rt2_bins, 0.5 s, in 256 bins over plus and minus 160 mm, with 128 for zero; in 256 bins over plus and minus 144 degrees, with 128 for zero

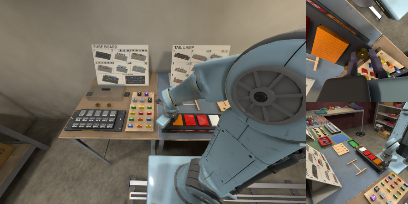R 313 112 71, -1 1 -100, -75 66 1, 27. Base. Camera 18 186 575, 66 1 -76, 2 -100 0

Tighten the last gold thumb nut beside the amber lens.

0 130 123 140 128 128 128 131 128 128 128
